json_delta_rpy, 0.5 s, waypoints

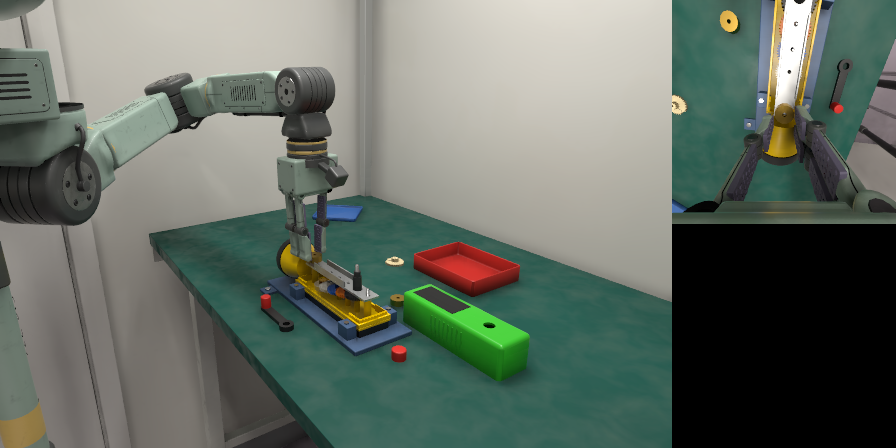R 533 -211 88, 0 -1 -100, -98 18 0, 26. Base. Camera -29 -739 376, 73 61 -31, 64 -77 -2

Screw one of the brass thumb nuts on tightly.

{"arm": {"position": {"x": -1.7, "y": -25.8, "z": -0.3}, "rotation": {"roll": 0.2, "pitch": -0.2, "yaw": -0.1}}, "base": {"forward": 0.3, "left": 0.1, "turn_left": 0.0}}
